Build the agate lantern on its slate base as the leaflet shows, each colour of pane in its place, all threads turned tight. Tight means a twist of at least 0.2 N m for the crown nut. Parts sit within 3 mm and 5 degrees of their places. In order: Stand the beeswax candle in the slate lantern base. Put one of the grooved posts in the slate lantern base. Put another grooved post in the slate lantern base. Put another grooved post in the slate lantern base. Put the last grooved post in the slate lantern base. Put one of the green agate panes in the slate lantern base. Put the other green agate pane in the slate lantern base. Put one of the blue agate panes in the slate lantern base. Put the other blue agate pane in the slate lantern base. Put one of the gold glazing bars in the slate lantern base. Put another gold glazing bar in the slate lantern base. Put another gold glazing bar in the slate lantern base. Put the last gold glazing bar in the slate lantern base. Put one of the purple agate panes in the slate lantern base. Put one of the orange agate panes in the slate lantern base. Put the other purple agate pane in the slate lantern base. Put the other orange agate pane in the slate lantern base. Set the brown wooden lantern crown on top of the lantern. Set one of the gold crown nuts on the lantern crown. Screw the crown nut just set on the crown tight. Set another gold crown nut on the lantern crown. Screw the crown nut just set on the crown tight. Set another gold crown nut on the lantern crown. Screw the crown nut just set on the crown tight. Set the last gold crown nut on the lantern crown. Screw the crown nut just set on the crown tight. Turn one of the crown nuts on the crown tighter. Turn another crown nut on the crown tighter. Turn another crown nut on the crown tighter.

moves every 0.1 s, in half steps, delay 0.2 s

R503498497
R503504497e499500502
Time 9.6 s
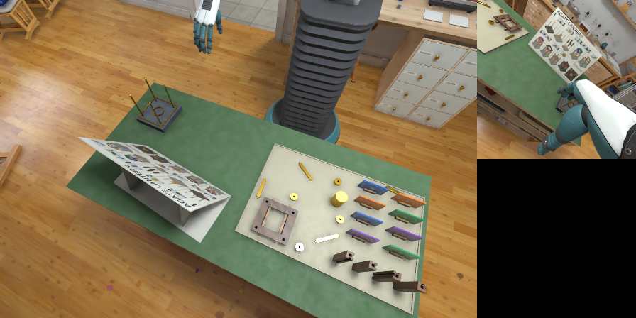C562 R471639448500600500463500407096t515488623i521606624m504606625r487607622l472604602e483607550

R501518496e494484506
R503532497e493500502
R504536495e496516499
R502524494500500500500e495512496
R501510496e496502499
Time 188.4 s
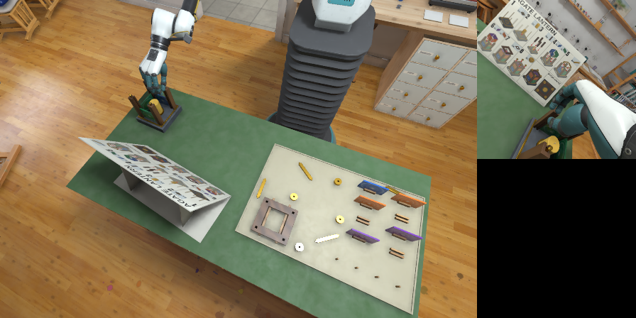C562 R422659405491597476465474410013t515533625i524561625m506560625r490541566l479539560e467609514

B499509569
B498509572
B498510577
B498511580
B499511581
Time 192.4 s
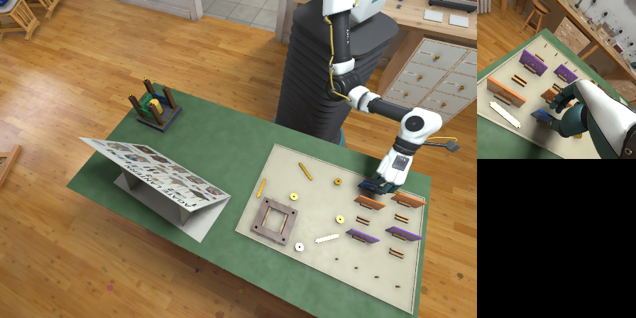C562 R612687322500600500458500409015t515532625i524562625m506561625r490541566l479539560e591665413

hold
hold
hold
Rt500505500i500497500m500496500
Rt500506500i500496500m500495500
Rt500506500i500496500m500495500
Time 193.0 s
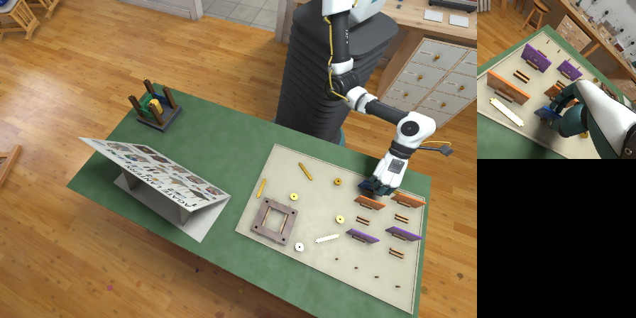C562 R612691322500600500458500409015t515532625i524562625m506561625r490541566l479539560e590666415

Rt500506500i500496500m500495500
Rt500506500i500496500m500495500
Rt500501499i500495500m500499499
Ri500495500m500500499
Rt501508497i499499499m500496498
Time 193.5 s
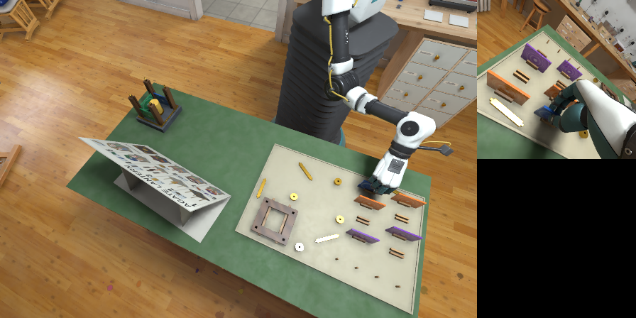C562 R612691322500600500458500409003t515538625i524556625m506555626r490541566l479539560e590666415

Rt501514496i499498498m499494498r500500498l500500498
Rt502518494i498496497m499492497r500500497
Rt501516495i499494498l501500497
R501484502t501514495r500500497
R501464502r500500497l501501497
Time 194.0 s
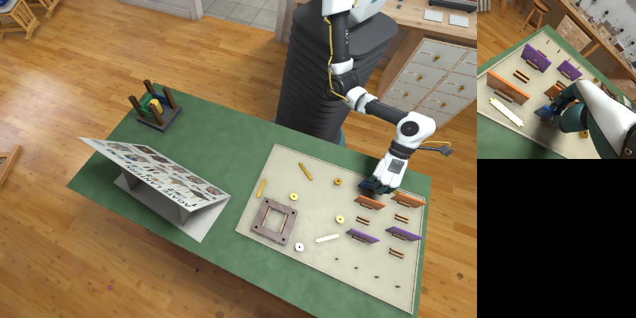C562 R612691322500600500458500409001t515540624i524556625m506555626r490540564l479539558e590666415

R501436502m500491496
R499414502r500500497l500500498
R499414502l500500498
R499428502
R501456502r500501498l500501498
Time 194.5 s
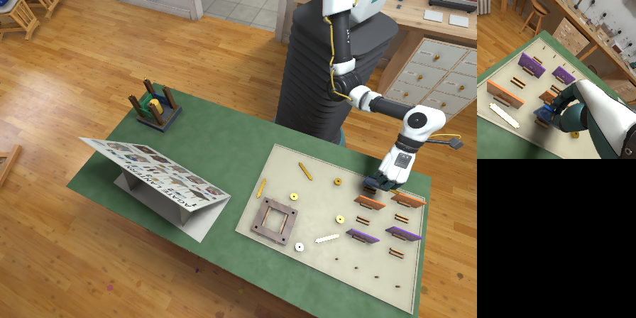C562 R612680322500600500458500409000t515540625i524556626m507555626r490540560l479540555e592664412

hold
R501494502
Rr499501499l500501499
hold
B499498496
Rr500501499l500501499 B497494486
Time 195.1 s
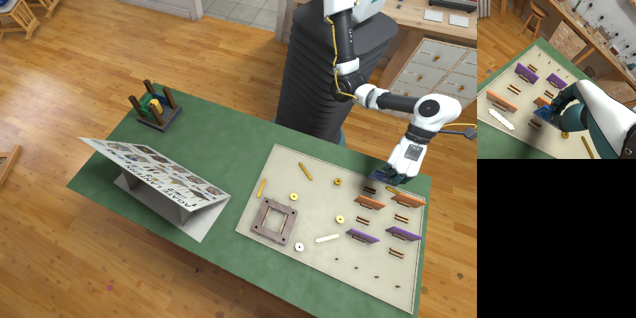C562 R612670322500600500458500409000t515540625i524556626m507555626r490541557l479540552e593661408

B494488474
R495496503500500500500 B490483463
B488479453
B486475444
B483472436
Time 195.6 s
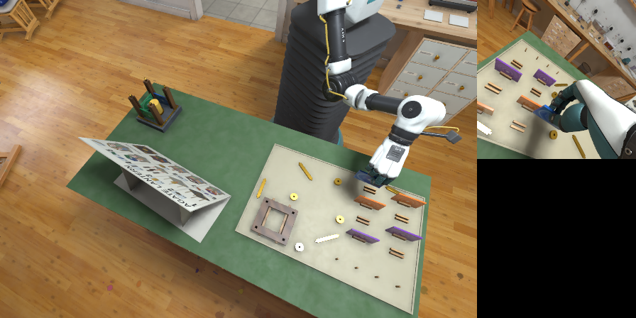C562 R596670321500600500452500412000t515540625i524556626m507555626r490542556l478542551e582661409

B481469429
B480467424
B479466422
B479466422
B480467423
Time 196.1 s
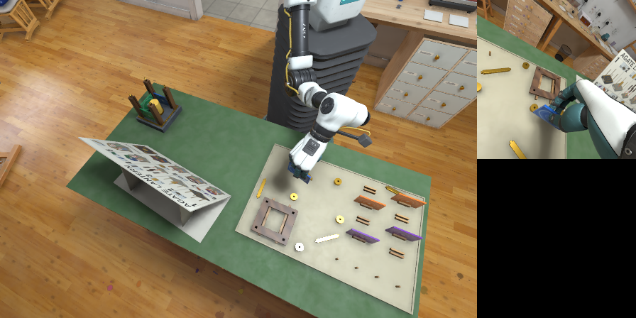C562 R537670329500600500432500427000t515540625i524556626m507555626r490542556l478542551e546661417

Rt501513496m498491495r500501500 B480468426
B482470431
B483472436
B486475444
B488480455
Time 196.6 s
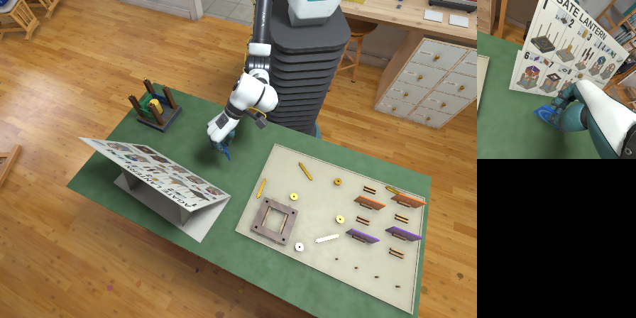C562 R476670354500600500414500449000t515540625i524555625m506554625r490543556l478542551e509661436

B491484464
B494489475
B497495488
hold
hold
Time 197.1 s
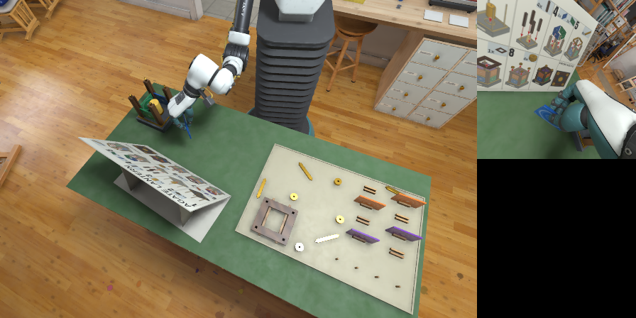C562 R444670376500600500407500463000t515540625i524555626m506554625r490543556l478542551e491661451

hold
hold
hold
R501496504
hold
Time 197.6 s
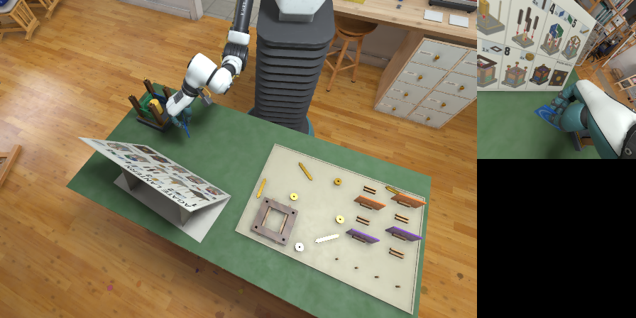C562 R444670377500600500407500464000t515540625i524555626m506554625r490543556l478542551e490661452

hold
R501492502500498500500
R491470503500486500500
R479446508499472502500i498493497
R466436515501454502500
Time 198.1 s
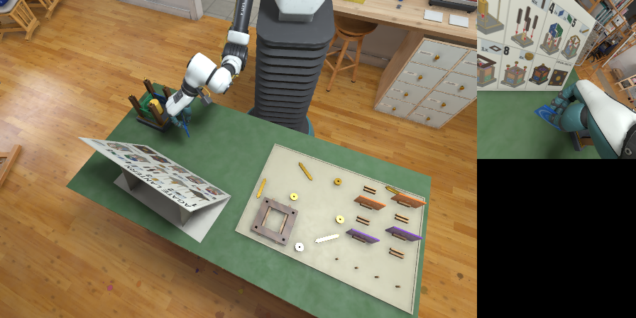C562 R443670377500600500407500463000t515540625i524555626m506554625r490543556l478542551e490661452

R461442519501442502500
R458448523501434502500
R461456526501434502500
R465458527501432502500
R470464529499434502500
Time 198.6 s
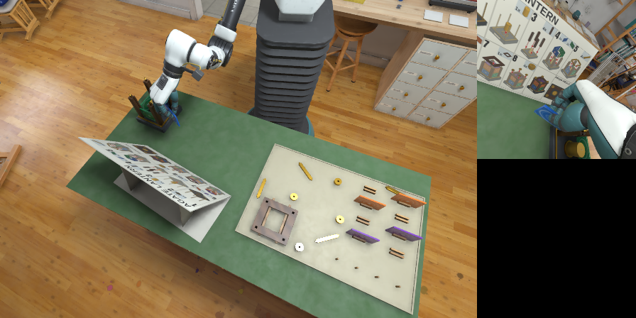C562 R434657380498600501431499428000t515539625i523555625m506554625r490543556l478542551e471657459

R472466531499432502500
R473468534498432501500
R476470537498434501500t500513496
R478472537498434499500
R480476538498434499500
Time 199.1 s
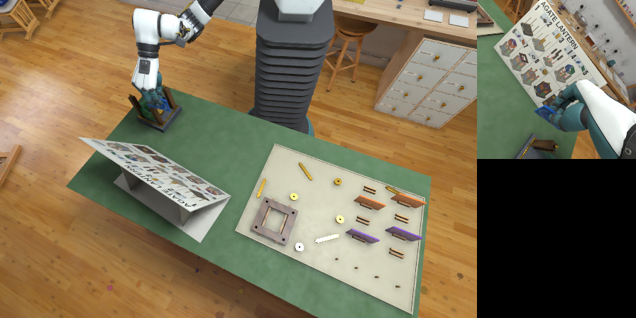C562 R425649388494600499486498401000t515539625i523555625m506554625r490543556l478542551e442641481

R482478538498434501500
R483482541496434501500
R486484544496434499500
R488490546498434499500
R491496550498434501500
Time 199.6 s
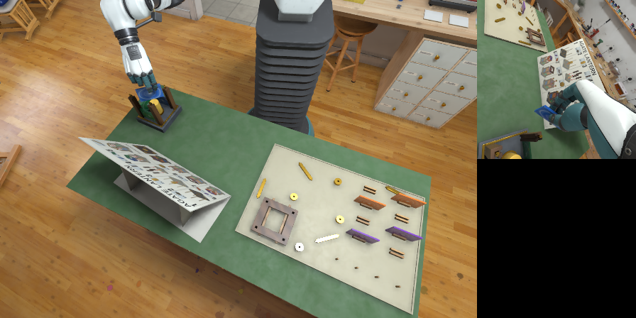C562 R419644398495600494546497411000t515539625i523555625m506554625r490543556l478542551e429618495

R497508551498436499500
R499520550498442499500
R502538534500460500500
R503550518500482500500
R504548507
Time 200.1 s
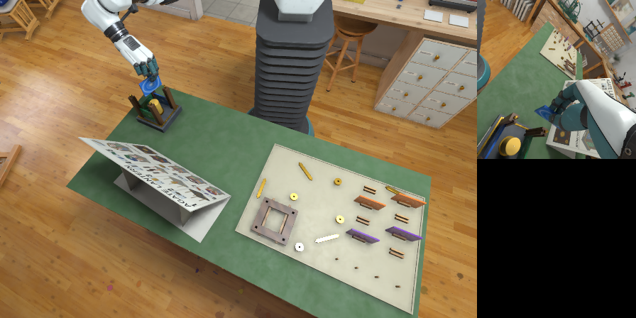C562 R417645410499599489588496452000t515539625i523555625m506554625r490543556l478542551e428615494

R503532503
R502516501
hold
hold
hold
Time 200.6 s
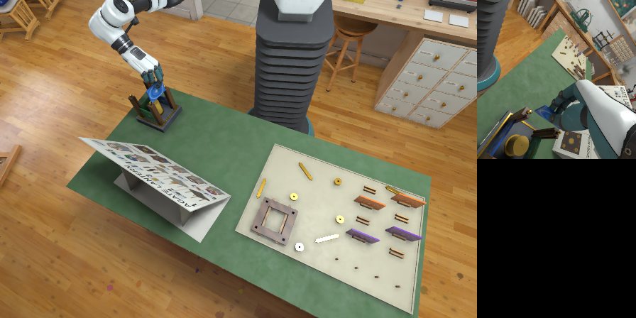C562 R417655412500599489591495459000t515539625i523555625m506554625r490543556l478542551e429619494

R503496505503500505500
R502496507505498510500t500514495i499494498
R502496507507498511500
R503496505507500511500
hold
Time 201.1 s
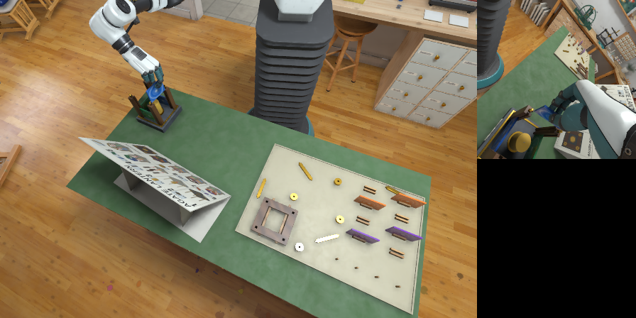C562 R417655413496600492592501460000t514539625i523555625m506554625r490543556l478542551e429619494

R503496503
hold
hold
hold
R502498501501500498500
hold
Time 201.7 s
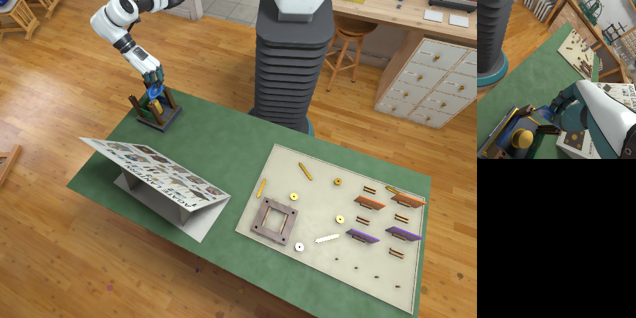C562 R417655414492600494591505459000t514540625i523555625m506554625r490543556l478542551e429619494

R502502501501498498500
R501504502
R503502503
R505500506
R501498502504502499500
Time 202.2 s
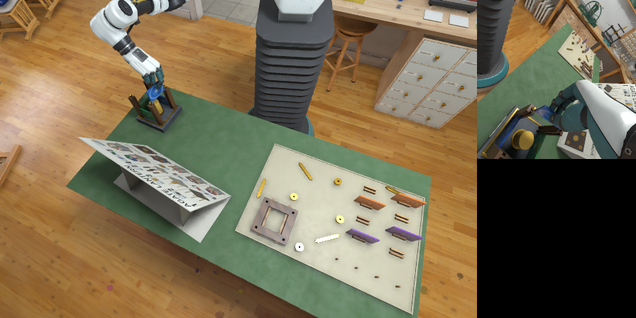C562 R416657414494600495592504460000t514540625i523555625m506554625r490543556l478542551e430621493

R499500498509500497500
R500502494509500497500
R502502494507500498500
hold
hold
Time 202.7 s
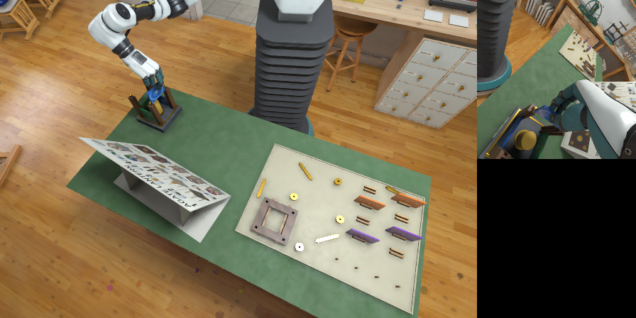C562 R416658413496600500592504460000t514539625i523555625m506554625r490543556l478542551e432625488

R503496503500500500500
hold
R504500501
R502516501
R502536501502500501500
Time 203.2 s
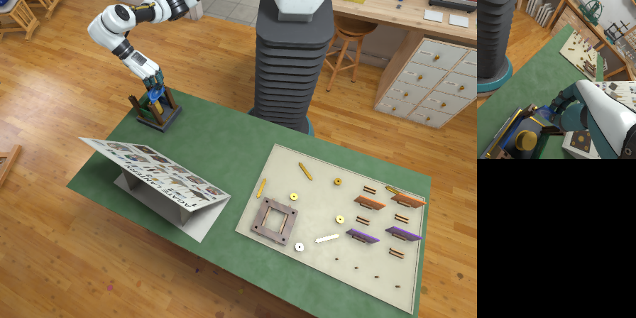C562 R416658413496600501592504460000t514539625i523555625m506554625r490543556l478542551e433626486

R504552501503500503500
R504564501503500505500
R504566501504498507500
R506566502505498510500
R506560502505500510500
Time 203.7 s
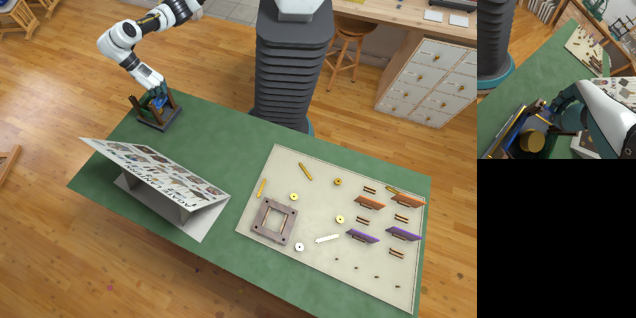C562 R416671413494600503592507460000t514539625i523555625m506554625r490543556l478542551e435631485

R504554501503500509500
R504538501502500507500
R504518501
R501504502
hold
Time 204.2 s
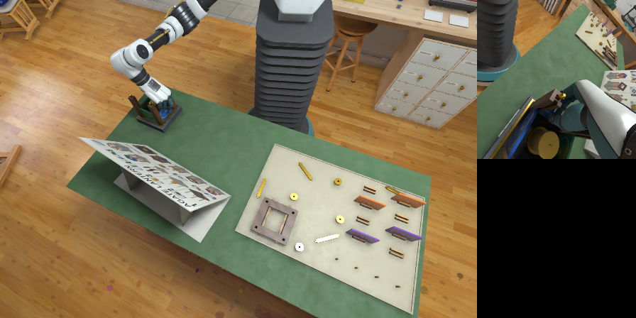C562 R416686413487599507591515461000t514539625i523555625m506554625r490543556l478542551e440639483

hold
Rt499510497i499495498m500494497
Rt500503499i500498499m500498499
Rt500499500i500501500m500501500
R504498501t500497500i500504500m500503500
Rt500496500i500506500m500505500
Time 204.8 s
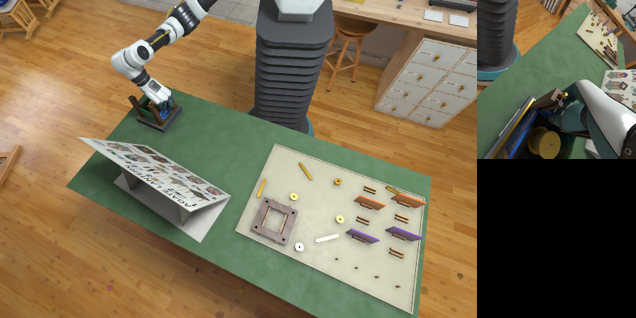C562 R416686413487599507591515461001t514539625i523555625m506554625r490543556l478542551e440640483

Rt500494499i500507500m500507500r500498503l501498502
Rt500496499i500502500m500504500r500499503l500499502
Rr500498506l501498506
R502492501t501500500r500499504l500499503
R502472501m501500500l501498504
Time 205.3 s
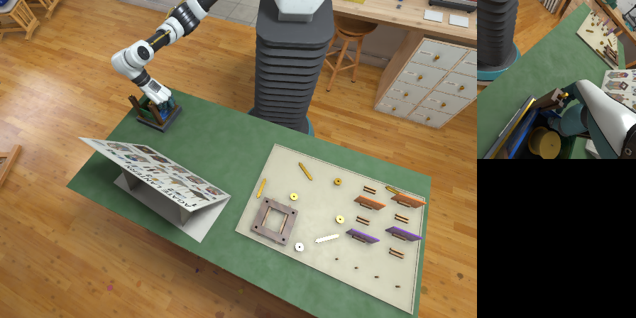C562 R416687413487599507591515461014t514533625i523562625m506561625r490542558l478541552e440640483

R501446502r500500502l501499503
R501420502r500500502
R504402501r500500502
R504396501r500500502l500500501
R501400502
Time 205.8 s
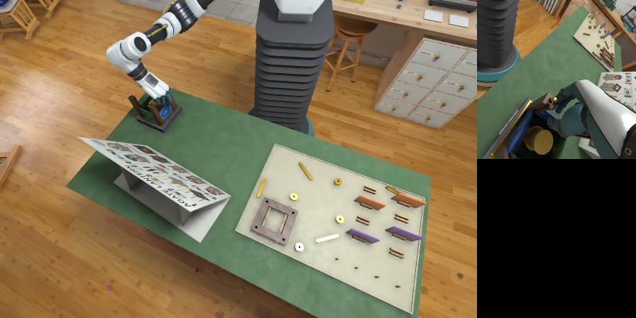C562 R416677413487599507591515461013t515533625i523561625m507561625r490541563l479539558e438636484

R501422502r500500502
R503446503r500499501
R504470501
hold
hold
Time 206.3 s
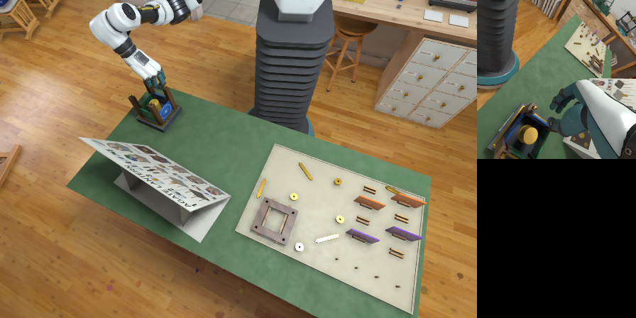C562 R416655413487599507591515461013t515533625i523561625m507561625r490541566l479538559e434627483

hold
R501496502
Rt499496501i500507502m499497498
Rt499482502i498522503m498486486
Rt499467501i495535501m499482468
Rt501461498i496536498m501488458
Rt501471496i494525495m501497466
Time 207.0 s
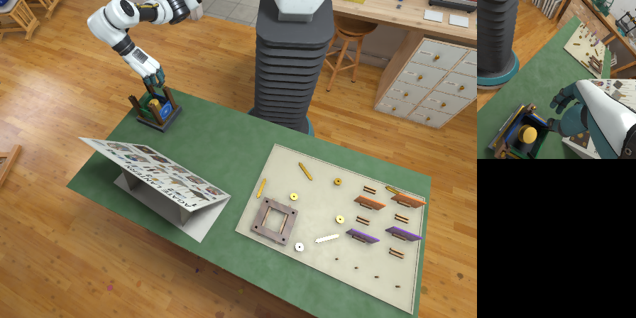C562 R416654413487599507591515461019t514528626i523568627m505556621r490540566l479538559e434627483

Rm501501481
hold
hold
Ri499500500
hold
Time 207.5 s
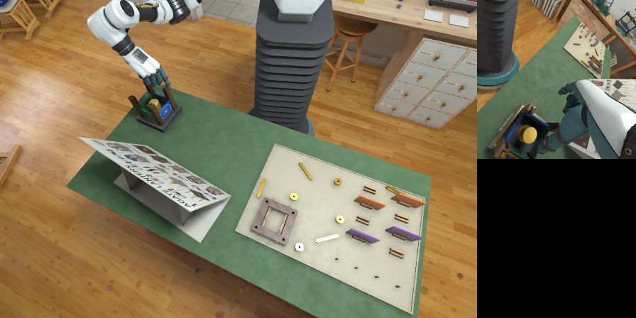C562 R416654413487599507591515461071t515489623i516606623m506544575r490540566l479538559e434627483

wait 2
B500500502
B501500508
B503499517
B505499527
B506499536
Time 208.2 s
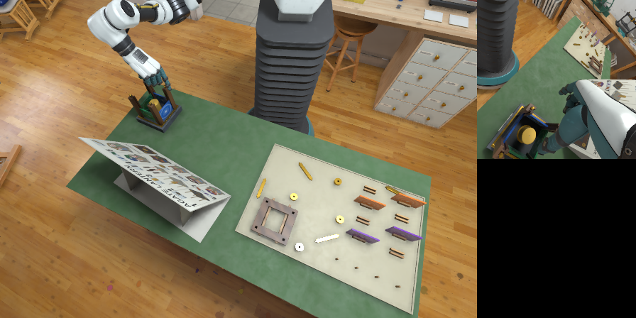C562 R417654412487599506591515462072t515488623i515606623m507544575r490540566l479538559e434627481

B508499544
B509499552
B510499559
B511499565
B512499571
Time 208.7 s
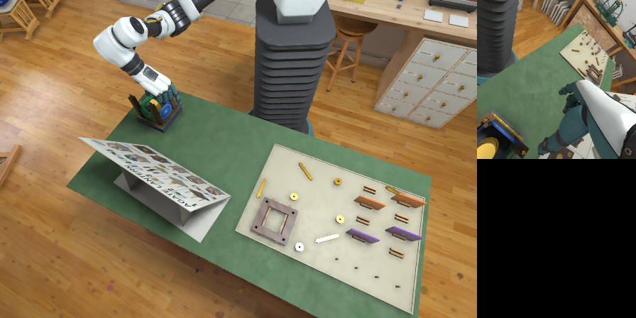C562 R430654389486599505596515476072t515488623i515606623m507544575r490540566l479538559e437627460

B513499575
B513498578
B513498580
B514499581
B514499581
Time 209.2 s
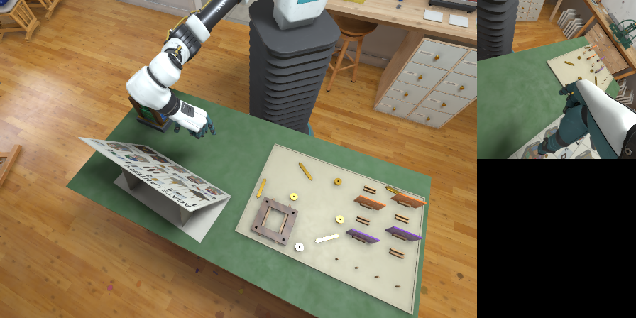C562 R463654353485599501599515502072t515488623i515606623m507544575r490540566l479538559e450627424

B514499580
B513499577
B512499574
B512498571
B511498566
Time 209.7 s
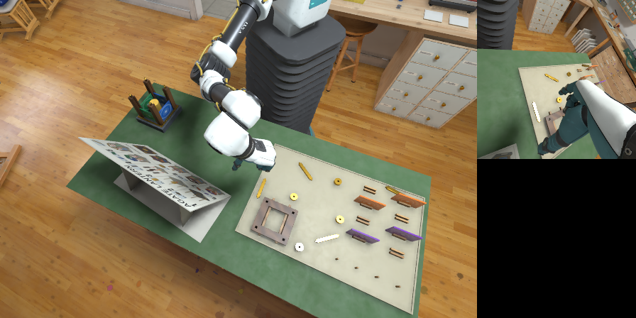C562 R510654325486599496594515532072t515488623i515606623m507544575r490540566l479538559e477627389

B510499560
B509499553
B508499545
B506499536
B504499527
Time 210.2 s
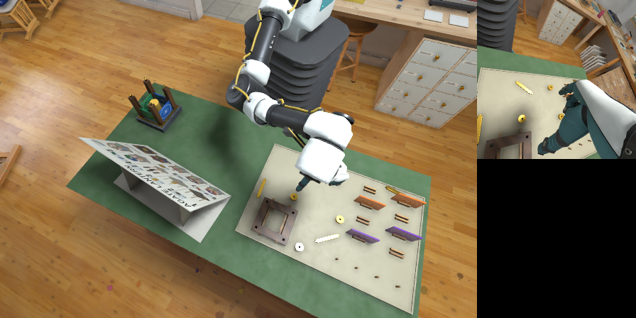C562 R551654314487599493583515553072t515488623i515606623m507544575r490540566l479538559e504627368

B503500518
B502500509
hold
hold
hold
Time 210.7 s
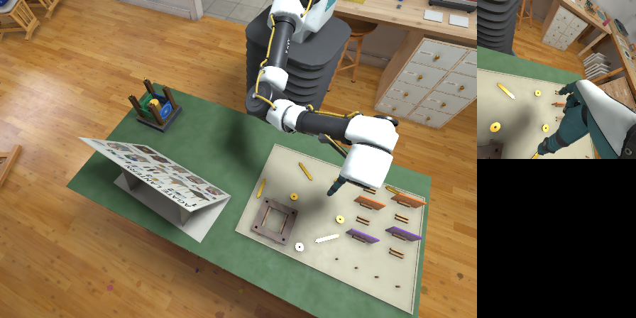C562 R568654312488599492578515561072t515488623i515606623m507544575r490540566l479538559e515627361

hold
hold
hold
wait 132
R499504496500514500500t500515502i500484502
R500512487501530498500t500517500i500482498
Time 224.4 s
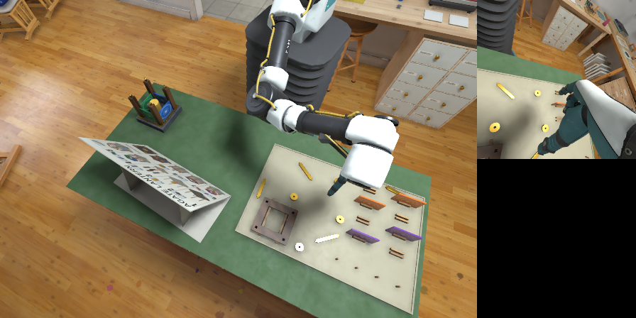C562 R567654312488599492578515561072t515488623i515606623m507544575r490540566l479538559e515627361

R498516480501542496500t500516497i500484495
R499518477501548496500t500511490i501487483
R499518475501552496500t501511484i501489486
R501520475499552496500t501510486i501489490
R499518475499552496500t501511491i501490497
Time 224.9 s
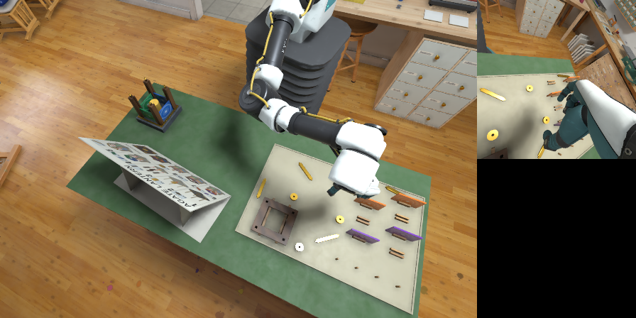C562 R567659307488599497594512532038t515509618i516581614m507544575r490540566l479538559e511626362

R499520477499552496500t500511496i501490499
R499520477497552495500t501512499i501494500
R499522475497552497500t501509500i501495500
R501522475497552497500i501496500
R501524477497550495500t500499500i500498499
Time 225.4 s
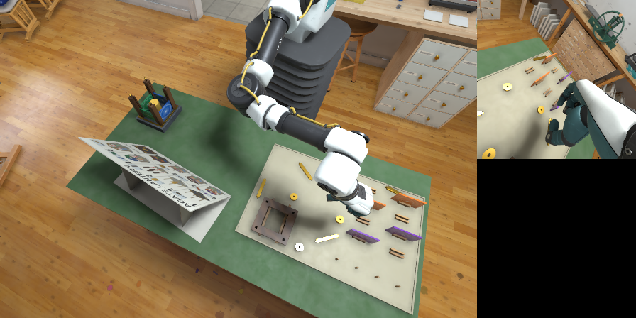C562 R567665300491600502598509484015t517526606i517568608m507544575r490540566l479538559e502623365

R499526477497550497500t499496499i500495499m500500498r500500499l500501500
R499528477497552497500t500499500i500499500m500500499r500501500
R501530477497554497500t500500499i500499500
R501532477497554497500t501505499i501497499m500500499r500500499l500500499
R501536475496552499500t500501500i500499500m500500501r500499500l500500501
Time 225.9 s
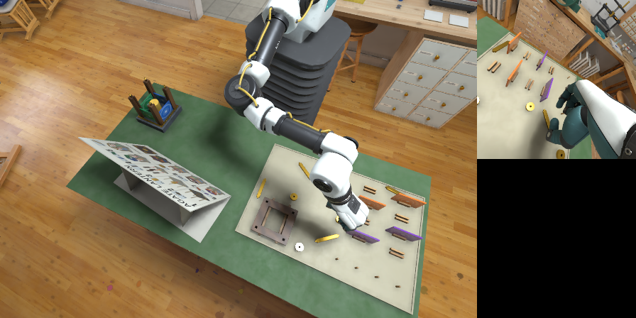C562 R567673293496600504580505441011t517527606i518563607m507544574r490540566l479539559e499626368

R501540475496552499500t500503499i500497499m500500499r500500499l500500499
R501546477496552499500t500501501i499502501m500500501r500500501l500500501
R499552477494550498500
R500562481496544501500
R502570486498536501500
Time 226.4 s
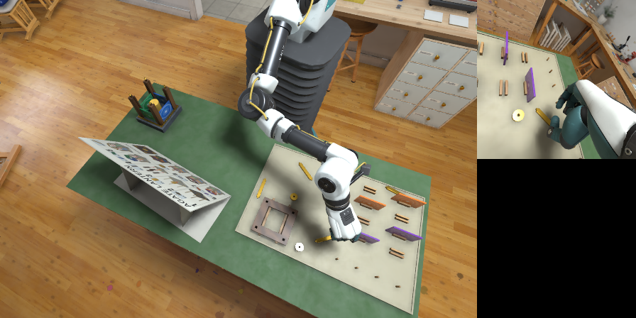C562 R567684286500600502544502410007t517531606i518562607m507544573r490540565l478539559e509642372

R502558494498522501500
R502538501
R499514504
R501502504
hold
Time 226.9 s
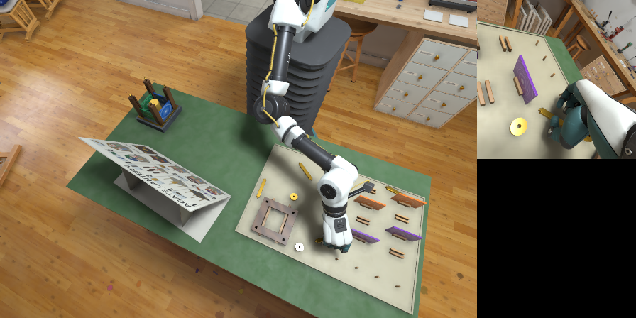C562 R568699283500600500523500403008t517531607i518563608m507544574r490540566l478539560e521652377

hold
R499496502
hold
R499502502
R499514502500502500500
R499522502500504500500
R499524502
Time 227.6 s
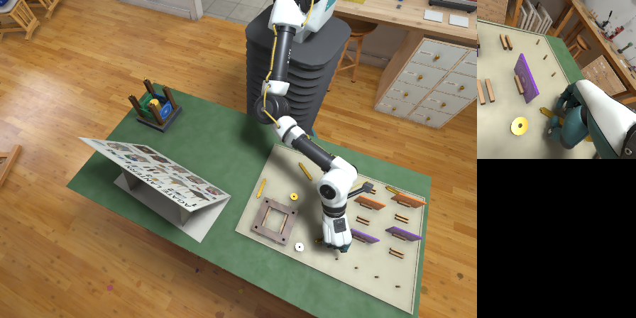C562 R568700283500600500523500403008t517531607i518563608m507544574r490540566l478539560e522653377

R501516502
hold
hold
hold
hold
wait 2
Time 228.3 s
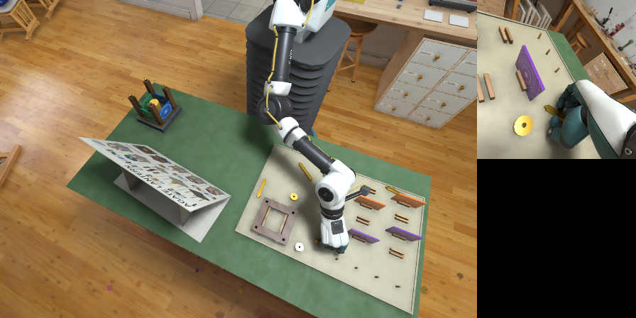C562 R568704283500600500522500402008t517531607i518563608m507544574r490540566l478539560e524654378

hold
R499500502
R499504502
R499506502
R501504504
R499496502
R501496502
Ri500501500
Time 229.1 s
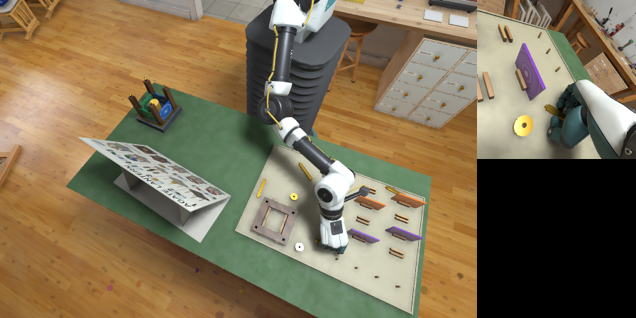C562 R567705282500600500522500402007t517531606i518563607m507544574r490540566l478539560e525655378

R501496504
hold
hold
Rt500503500i500497501
Rt500505500i500495501
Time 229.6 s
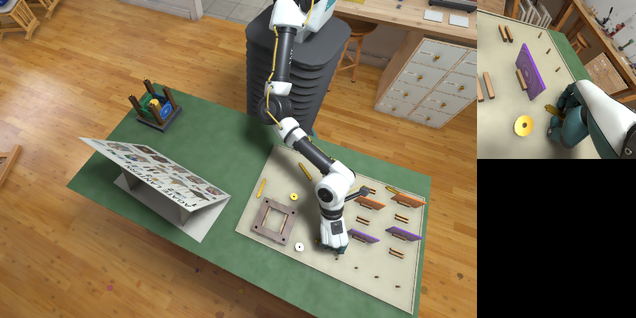C562 R568705282500600500522500402008t517531607i518564607m507544574r490540566l478539560e525655378

Ri500495500
Ri501495500
Rt500498500i500499500
R501498504t500499498i500497498m500500499r500500499l501500499
Rt501503497i501495497m500500497r500500497l501500497
Rt501507496i501493496
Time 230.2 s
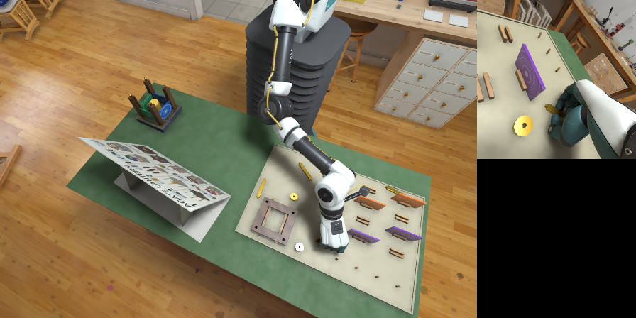C562 R568705282500600500522500402003t517534607i518559608m507544574r490540566l478539560e525655378

R499498502t501506497m500500497r500500497
Rt500507497i501493497m500500497r500500497l500500498
Rm500500497l501500498
Rm500500497r500500497l501501498
R499500502m500500497r500500497l500501498
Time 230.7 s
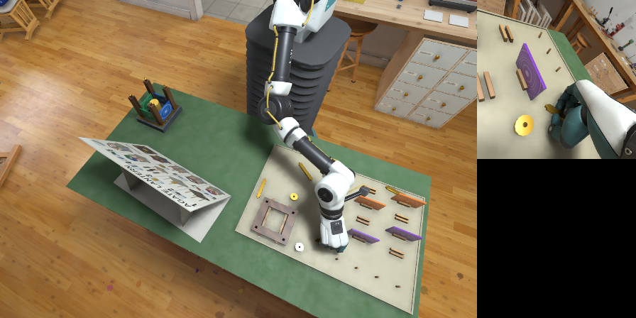C562 R568705283500600500522500402001t518534605i518558607m507544570r490540562l479539556e525655378

hold
Rm500500497r500501497l500500498
hold
Rm500500497l500501498
R499496502
R499492502m500501499r499501499
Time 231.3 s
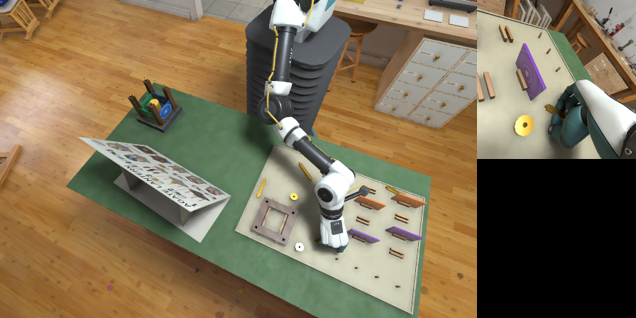C562 R568705282500600500522500402001t518534606i518558607m507544565r491541557l479540553e525655378

R499484502
R501476502
R501470504t501507497r500502499
R499450504
R499422502
